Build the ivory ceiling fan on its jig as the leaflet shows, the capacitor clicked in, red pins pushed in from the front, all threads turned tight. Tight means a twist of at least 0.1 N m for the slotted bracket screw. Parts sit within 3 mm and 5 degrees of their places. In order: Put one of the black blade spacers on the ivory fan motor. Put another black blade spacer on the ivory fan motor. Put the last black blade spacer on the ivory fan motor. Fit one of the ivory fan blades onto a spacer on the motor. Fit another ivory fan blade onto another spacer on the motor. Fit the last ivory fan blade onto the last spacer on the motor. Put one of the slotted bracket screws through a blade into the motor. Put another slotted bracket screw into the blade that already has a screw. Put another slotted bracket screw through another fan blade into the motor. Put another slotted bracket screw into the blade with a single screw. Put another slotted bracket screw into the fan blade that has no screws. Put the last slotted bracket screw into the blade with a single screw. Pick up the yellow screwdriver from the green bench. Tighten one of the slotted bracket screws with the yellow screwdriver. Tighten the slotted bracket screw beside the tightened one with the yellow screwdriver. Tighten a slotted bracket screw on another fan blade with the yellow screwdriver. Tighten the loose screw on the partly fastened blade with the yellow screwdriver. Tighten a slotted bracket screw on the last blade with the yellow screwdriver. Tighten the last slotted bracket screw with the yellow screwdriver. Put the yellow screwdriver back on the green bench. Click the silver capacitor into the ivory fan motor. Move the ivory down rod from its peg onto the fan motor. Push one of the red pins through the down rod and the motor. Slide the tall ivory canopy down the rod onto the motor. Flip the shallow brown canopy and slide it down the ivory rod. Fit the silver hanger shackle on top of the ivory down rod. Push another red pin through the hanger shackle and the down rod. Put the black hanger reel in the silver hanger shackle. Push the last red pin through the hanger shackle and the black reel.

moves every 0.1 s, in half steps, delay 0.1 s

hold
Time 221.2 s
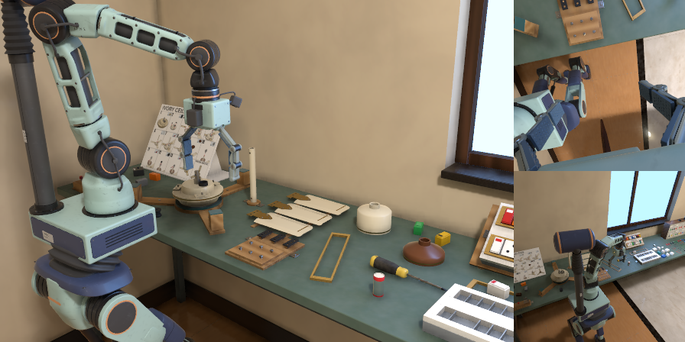C518 R472597541500600500579500439138e387506555

Re498502492
Re495506478
Re493510467
hold
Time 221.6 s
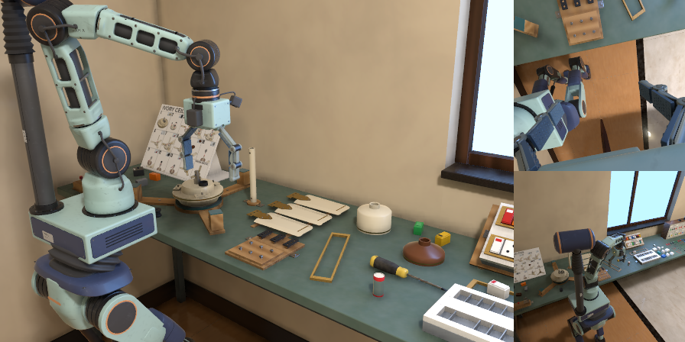C518 R472597541500600500579500438138e387507552

hold
hold
B500500499
Re500502493 B502498490
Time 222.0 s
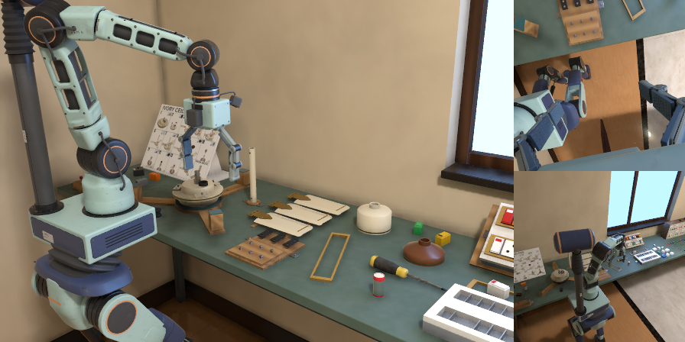C518 R472597541500600500579500438138e386508550

B506495478
B508494471
B506495478
hold
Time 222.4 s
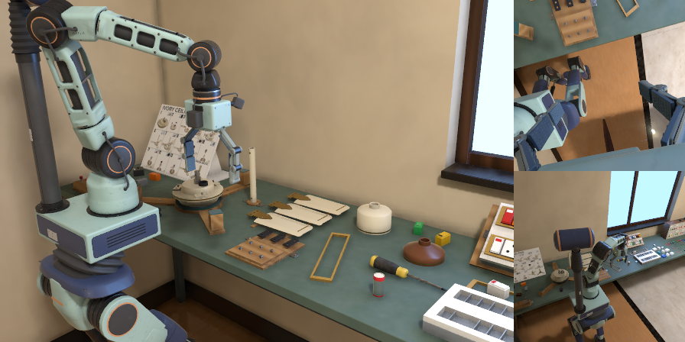C518 R473597537500600500575500433138e388508550

hold
hold
hold
hold
R507504512499484502460
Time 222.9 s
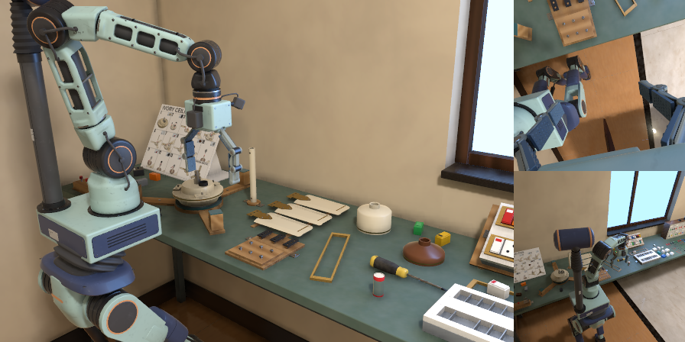C518 R473597536500600500574500433138e388508550

R516512530499468504460
R532530557501458506460
R542544575501456506460
R537542567499464504460
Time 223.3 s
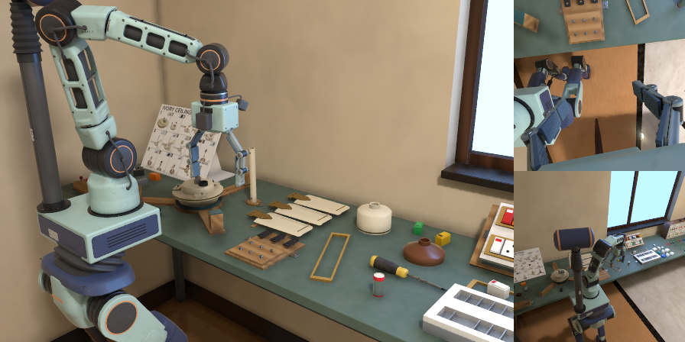C518 R478601545497600500589503454108e399506555

R525530550501476503463
R518526538503480499500
R518526538503482499500
R522526543502480501500e550500625
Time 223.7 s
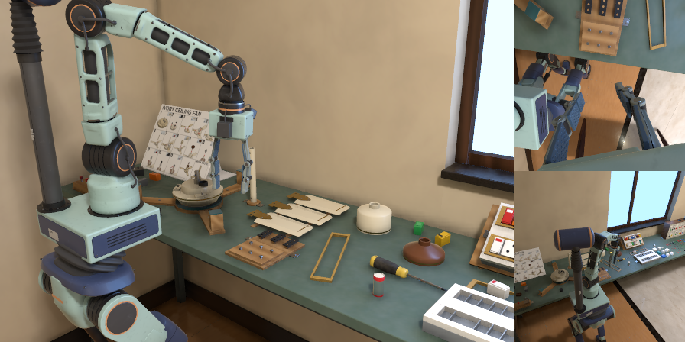C518 R483608555495600499595505470064e406504564

R532538564502470501500e565512652
R542558585502458501500e571524622
R544570593503452499500e563528586
R542570597504448498500e553530565
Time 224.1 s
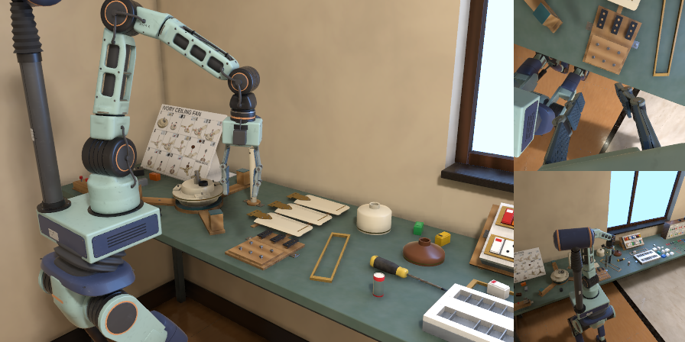C518 R490617570494600499600506493064e419507592

R538570599504444498500
R536572595505442496500
R532574590506440494500
R527578587504436493500
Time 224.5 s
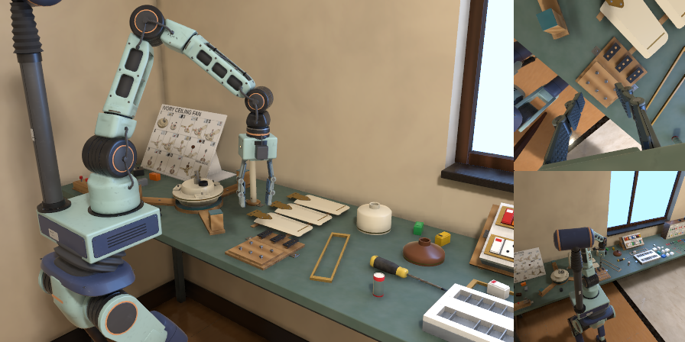C518 R500635593495600499592505539064e433516608

R520578568504440493500
R513572546504448493500e533524519
R506556523503468495500e525520514
R501540510502488497500
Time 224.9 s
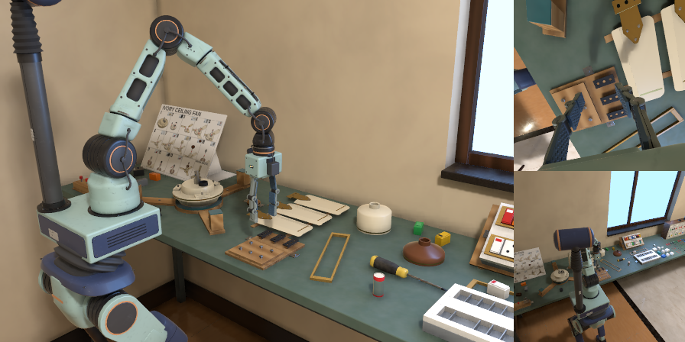C518 R503650605498600499571502571064e440521612

R499520502
hold
R500498500501500498500
hold
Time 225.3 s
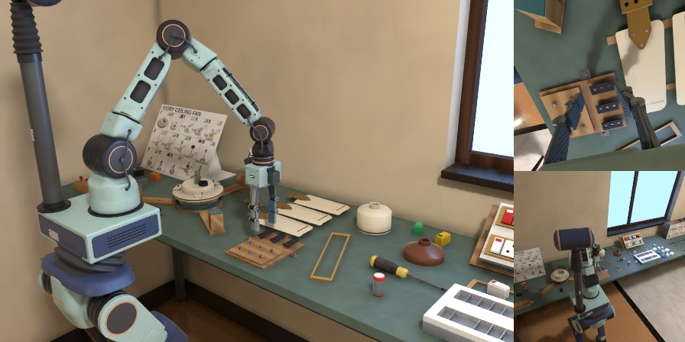C518 R503656606500600500567500574064e442523613

R501502503
R503514507500498500500
R506524509501498498500
R506530506
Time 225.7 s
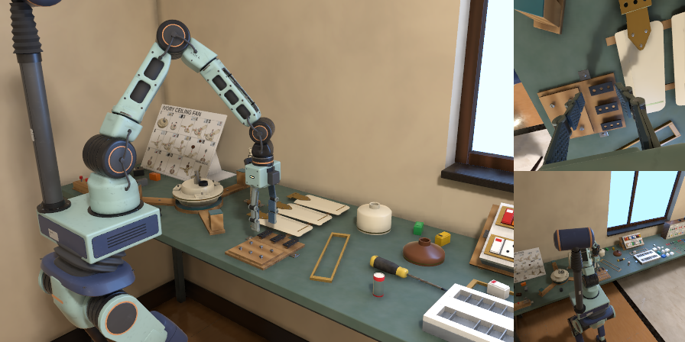C518 R504658607500600500566500575064e444524614

R502528501
R500516500
hold
hold
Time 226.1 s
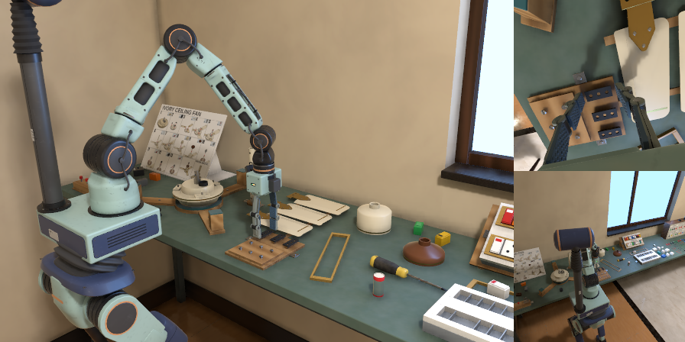C518 R504663608501600501566499575064e447526614

R500500500500500500484
hold
hold
hold
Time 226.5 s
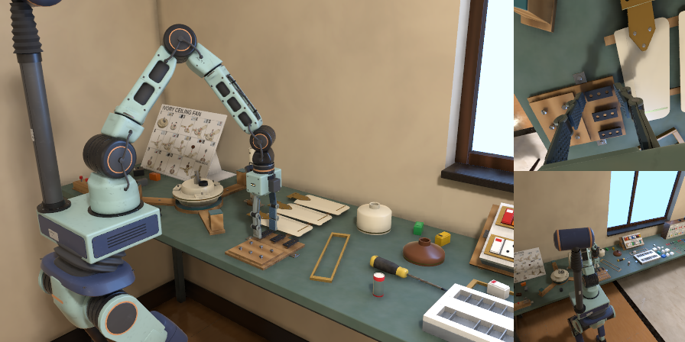C518 R504663608501600501566499575051e447526614

R500498500
R500486500
R500472500
R500470500
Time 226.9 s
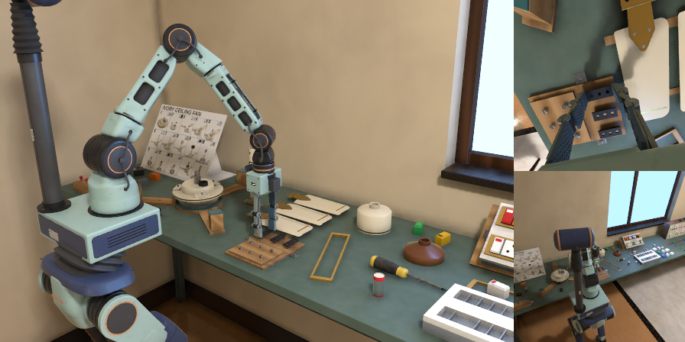C518 R504661608501600501566499575051e446525614

R500476500
R500488500
hold
hold
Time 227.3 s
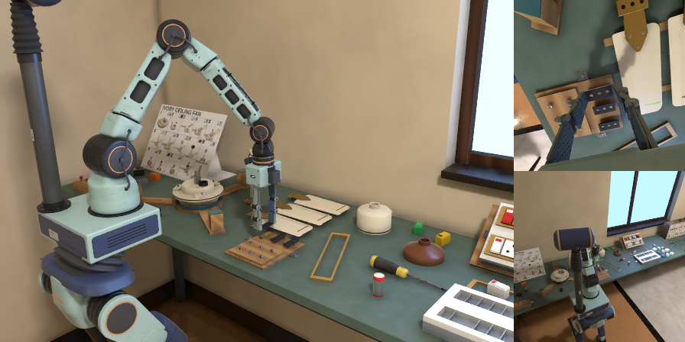C518 R504656608501600501566499575051e443523612

R494492517501514498500
R485480538501528498500e467492521
R473474564501538498500e452492533
R463474586503546499500e441492536
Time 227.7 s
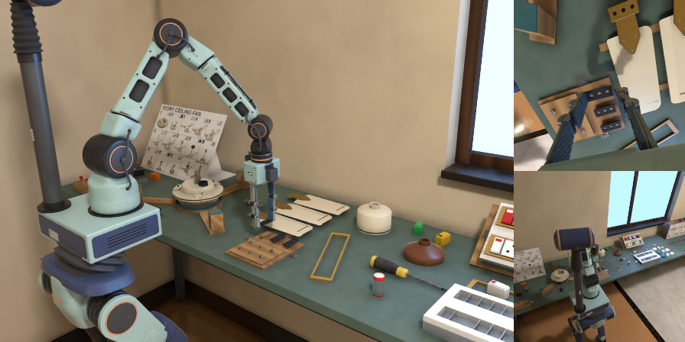C518 R502653613502600501576498565051e436521616

R455474598503550499500e435494537
R451474604502550501500e434498536
R449476603502548501500e435502534
R449478600502548501500e436504532
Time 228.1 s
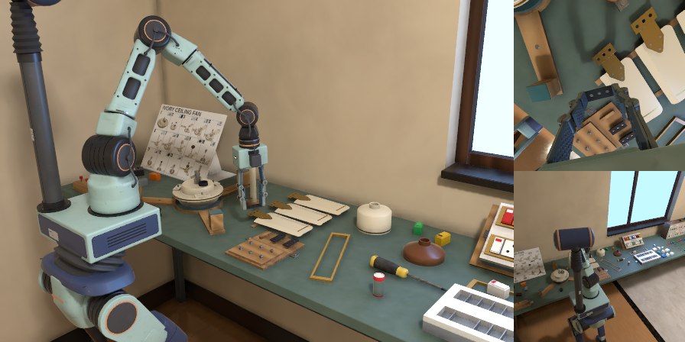C518 R492648635503600502594497533051e422521624

R446478601503548502500e439508532
R445478603503548502500
R443480602502548501500
R442480600501548503500
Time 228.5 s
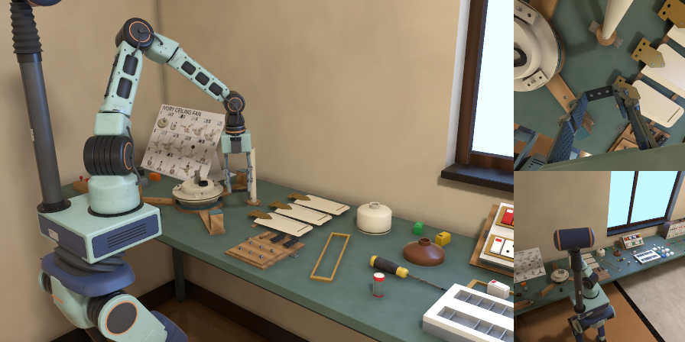C518 R479643658503600503600497497051e408523631

R442482600501548503500e445528536
R442486600501548503500e446534539
R438492598501548503500e453536536
R442496593501548503500e460538536
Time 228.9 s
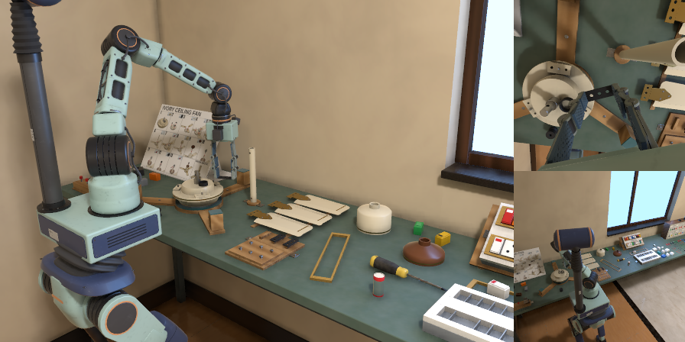C518 R468639677502600502594499466051e399528637

R453512576499546502500
R463526557499540502500
R480534530501524503500
R493532510
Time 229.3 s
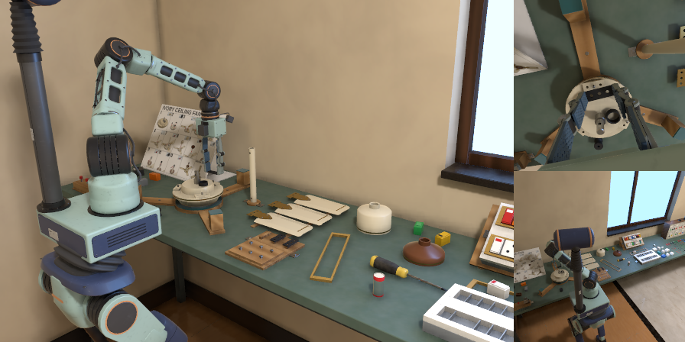C518 R456642695501600499576499435051e391539646

R502520501
hold
hold
hold
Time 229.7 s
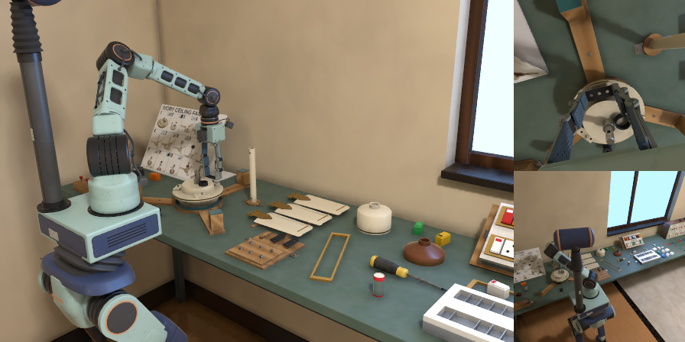C518 R456646695500600500575500434051e392539647

hold
R500504500
R500510500
R502512501
R502510501501502498500
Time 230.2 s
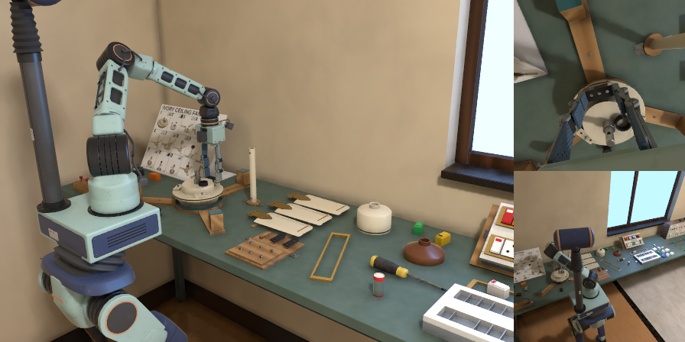C518 R456647695500600500575500434051e392540647

R500510500
R500510500
R500510500
R500510500
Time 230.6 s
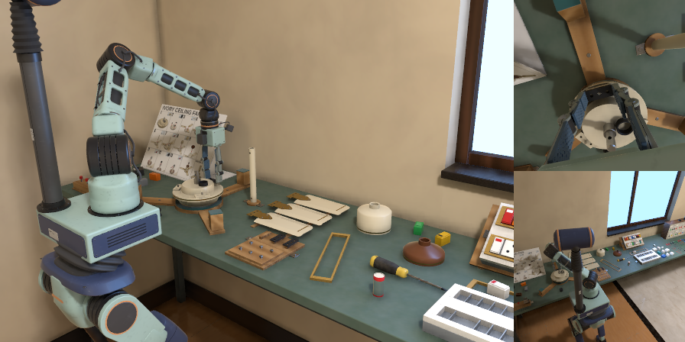C518 R456650695501600501575500433051e392541648

R500508500
hold
hold
R500502500500500500510
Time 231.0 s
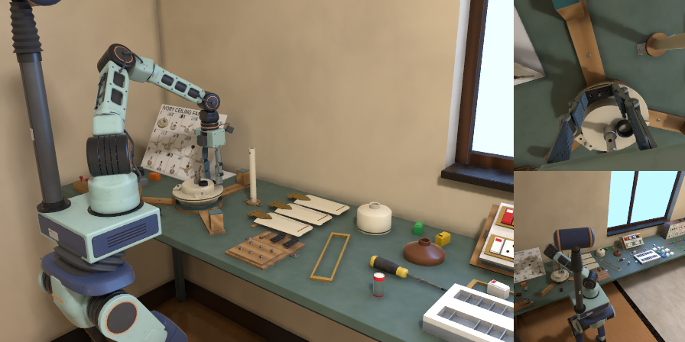C518 R456651695501600501575500433051e392541648

hold
hold
hold
R501488498
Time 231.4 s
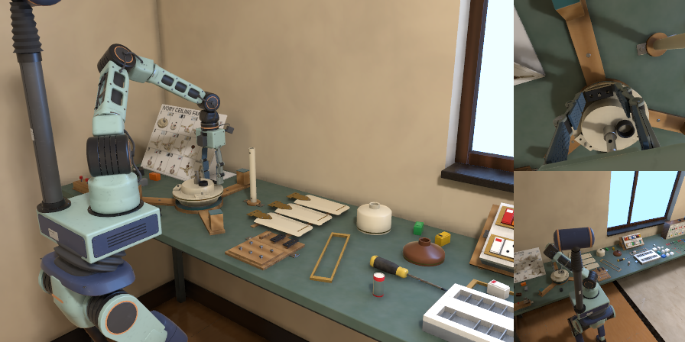C518 R456651695501600501575500433062e392541648

R501466498e492490490
R510454485501510503500
R528454461501526503503
R548466434499540504500
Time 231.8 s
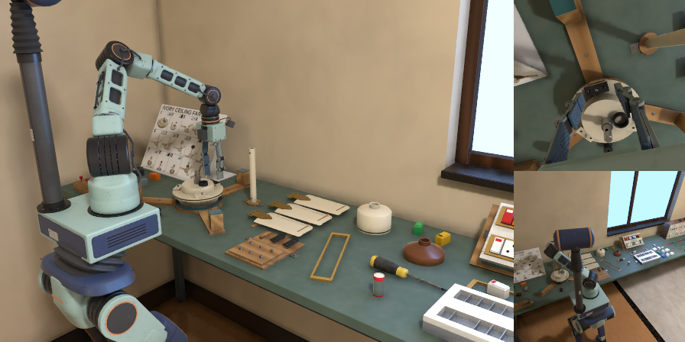C518 R459642691500600501568501427062e392537645

R560484412499546504500e528482490
R567498401498548503500e532490495
R568504396498546503500e538492496
R566506395499546502500e543496497
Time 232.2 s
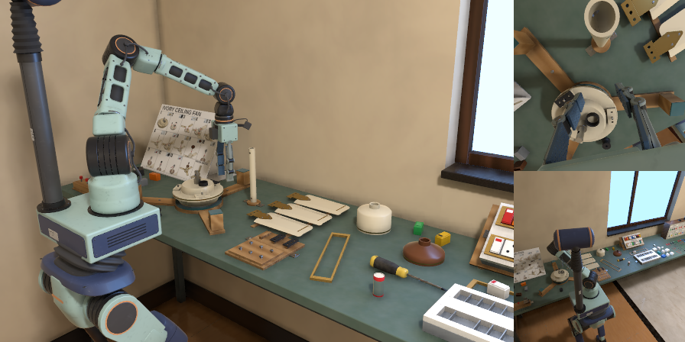C518 R473641670497600501538502408065e400534643

R565510397497544501500e544500498
R563512396497544501500e549506501
R562514395497544501500e554508502
R560514393497544501500e557512501
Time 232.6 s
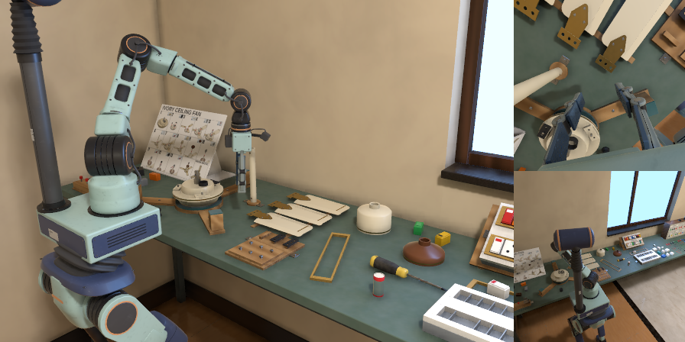C518 R487643647496600502505502400065e411534643

R560516393497544498500e562514500
R560518393497544498500e565516499
R557518391497546498500e570520495
R556520393497546498500e570524491
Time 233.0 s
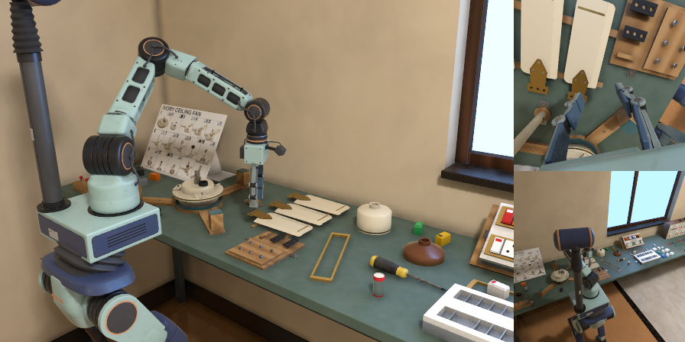C518 R501647624497600501471500404065e426538642

R553520394498546496500e573526488
R548520405498544496500e566526486
R539518418498544496500e556524487
R527522444498534496500e540522493
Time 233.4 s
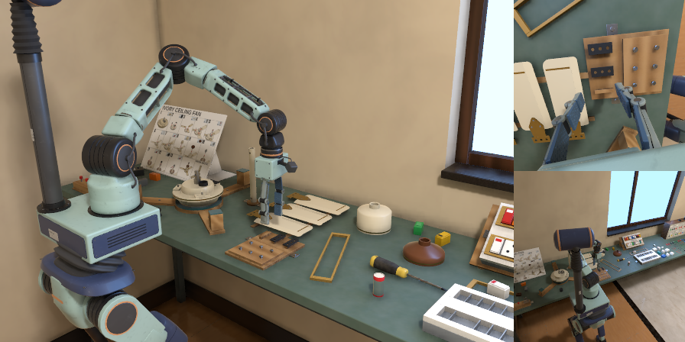C518 R511651602499600501440500420065e441544639

R513528473498518496500e523518501
R502526494e508514505
hold
hold
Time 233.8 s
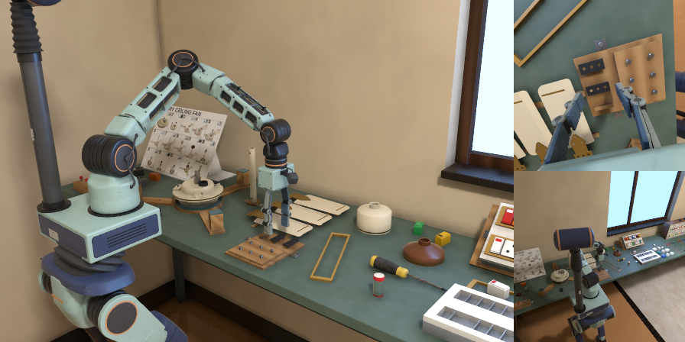C518 R513656599500600500434500425065e445546639

hold
hold
R503514502
R505528503
R505532503
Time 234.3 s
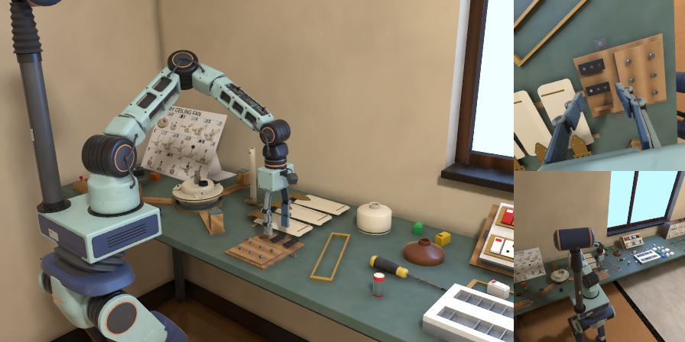C518 R513658599501600500434501425065e446548639

R502528501
R499516502
hold
hold
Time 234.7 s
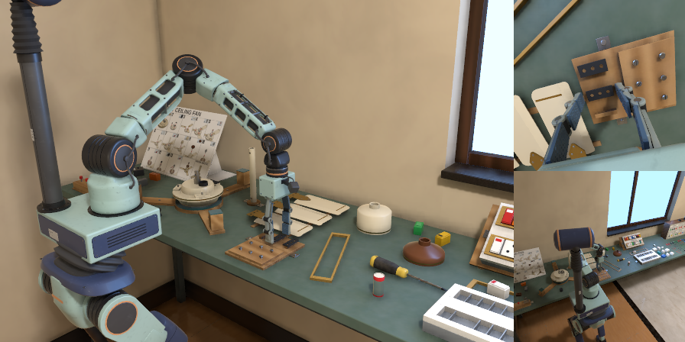C518 R514663599501600500434500425065e447550639

R500500500500500500483
hold
hold
hold
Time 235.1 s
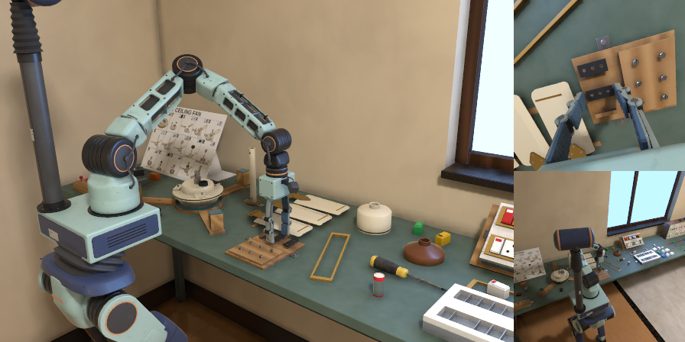C518 R514663599501600500434501425051e447550639

R500498500
R500486500500500500495
R500472500
R500470500e489488498
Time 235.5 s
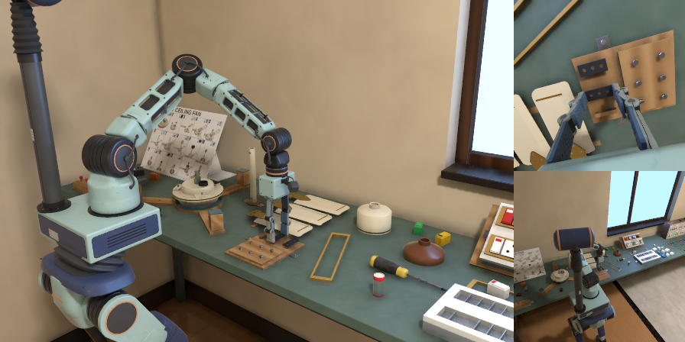C518 R514661599501600500434500425051e446548639

R500476500e493492500
R500488500e497496501
R500496500e500500500
hold
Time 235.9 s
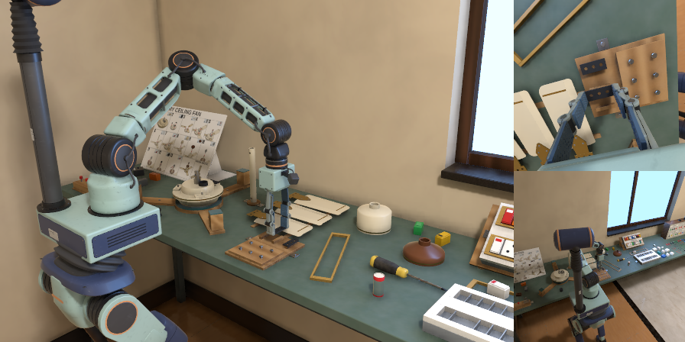C518 R513657599501600500434501425051e445547639

hold
R482490510502494501500
R461478523501490503500
R438468536499486504500e435470515
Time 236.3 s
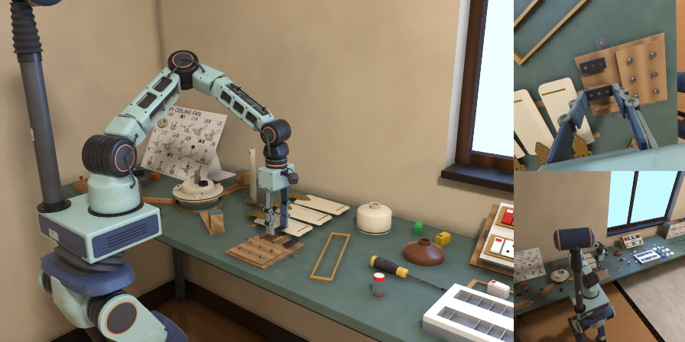C518 R511655601500600501436501423051e441544639

R419466547498484506500
R408466557498484506500
R405466562498484506500e395464508
R405468565498486506500e395470503
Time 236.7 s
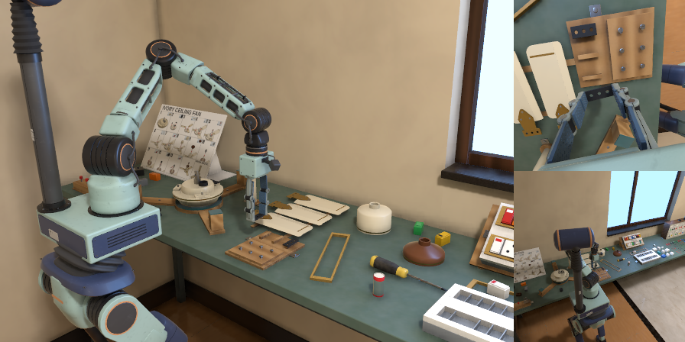C518 R493647612498600500445498416051e420536642

R404470566500486507500e393474495
R406472568501486506500e395480489
R408472571501486503500e392482482
R409474574501486503500e399488479
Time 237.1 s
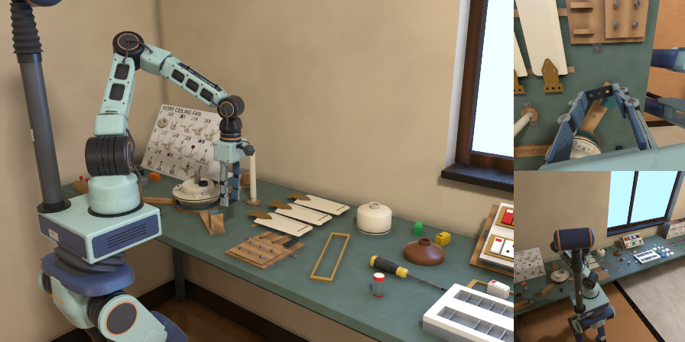C518 R472641627495600499455497411051e395531639

R412478576499488504500
R415480579501488503500
R415482583502488501500e419502471
R418484585503488502500e428508475
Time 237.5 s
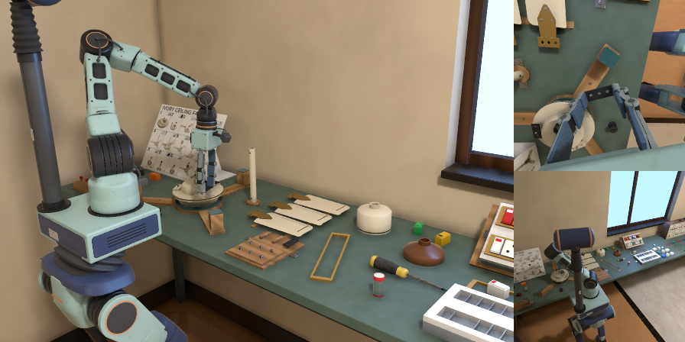C518 R455636641494600498463496407051e379530635

R420488589502488501500e438514481
R427492593503488499500e447516487
R431500596503488499500e457520493
R440510599504488498500e466528504
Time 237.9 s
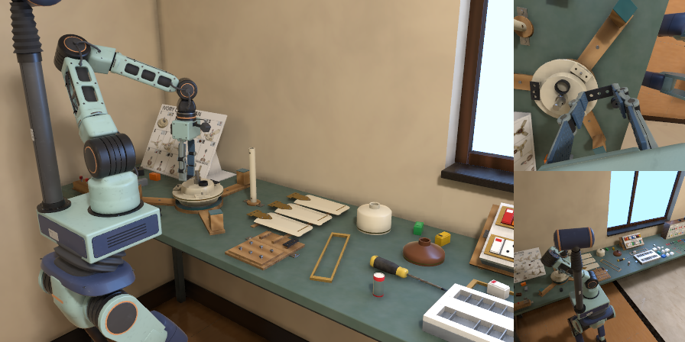C518 R435633664495600499473497404051e362535630

R450520599503490495500e473534516
R469536580504492493500e483536522
R486548558504494493500e489536524
R496546531e496528521
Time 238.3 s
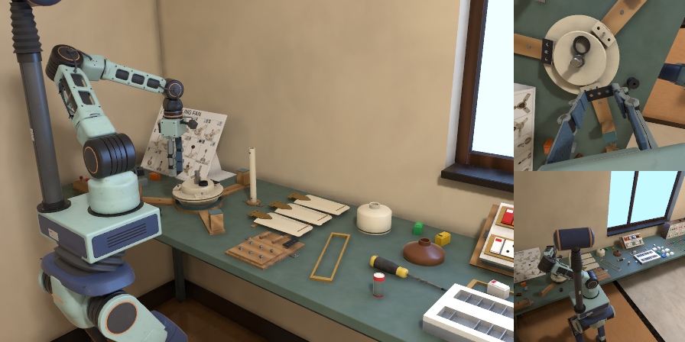C518 R425639682499600499480499402051e357543635

R501536510
R503520499
hold
hold
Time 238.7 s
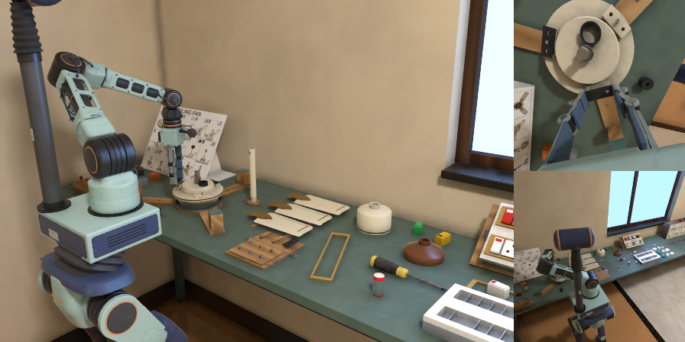C518 R424646685500600500480500402051e357545637

R500500500
R500502500
R502506501
R502510501
R502510501
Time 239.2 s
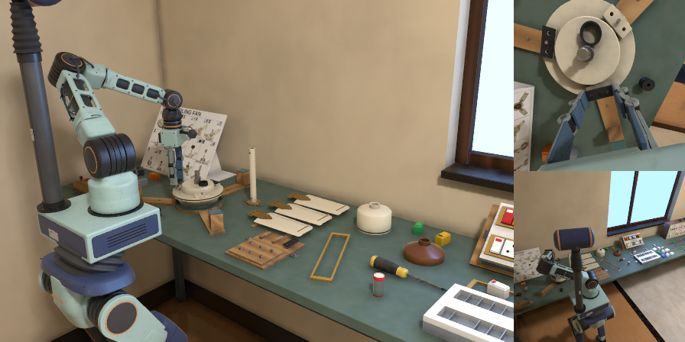C518 R425647685500600500480500402051e357546637

R500510500
R500512500
R500512500
R500510500
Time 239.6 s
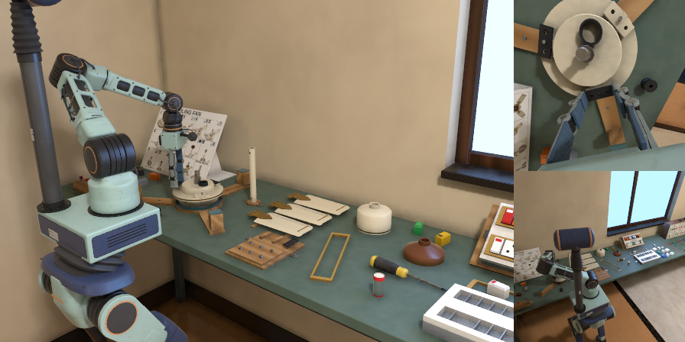C518 R425649685500600500480500402051e357546638

R500508500
R500508500
R499506502
hold
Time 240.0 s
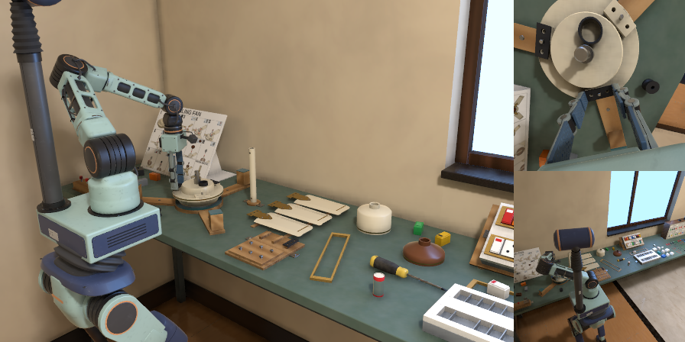C518 R425651685500600501480501402051e358547639

hold
R500502500500500500510
hold
R500500500
hold
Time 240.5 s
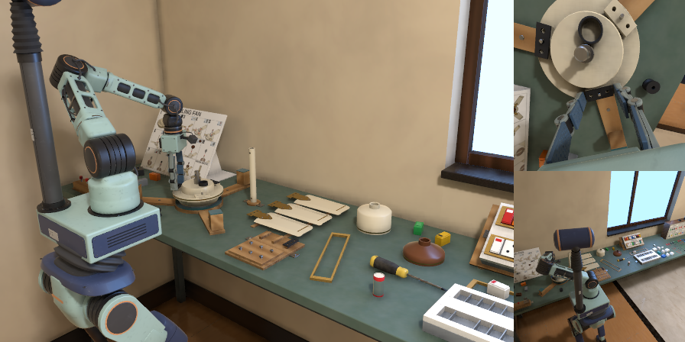C518 R425651685500600501480501402061e358547639

R500488500
R500468500
R505442496502502501500e498478482
R513420492502506501500
